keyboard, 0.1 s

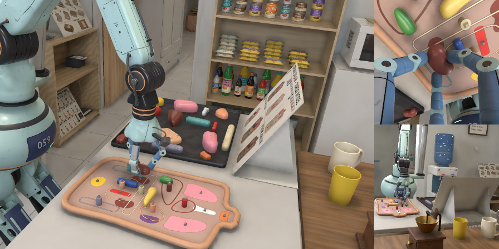R -80 525 822, -1 100 1, -98 -1 -22, 32, tips 0 -23 146, 22 13 146, -20 12 146. Base. Camera 582, 4 43 90, 100 -8 0

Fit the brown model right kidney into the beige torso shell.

> d1 f4 x15
